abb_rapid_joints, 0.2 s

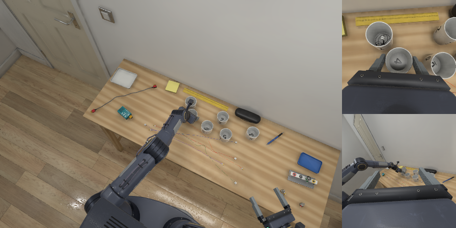R joints 87 6 8 110 64 103 57, 298 -428 404, 79 61 -7, 57 -78 -26, 110. L joints -30 88 -41 50 50 26 146, 725 -28 46, 51 -21 -84, -38 -92 0, 75. Torso joints 587. Camera 60 -153 1502, 39 15 -91, 29 -96 -4
T_ROB_R: MoveAbsJ [86.6,5.9,8.0,109.6,64.4,102.7,57.2], vmax, fine, tool0;
T_ROB_R: g_MoveTo 110.0;
T_ROB_L: MoveAbsJ [-29.9,87.9,-41.4,50.1,50.2,25.6,146.1], vmax, fine, tool0;
T_ROB_L: g_MoveTo 75.2;
Set_torso [586.5];

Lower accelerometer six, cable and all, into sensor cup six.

T_ROB_L: MoveAbsJ [-29.8,87.9,-41.4,50.0,50.2,25.7,146.1], vmax, fine, tool0;
T_ROB_L: g_MoveTo 88.3;
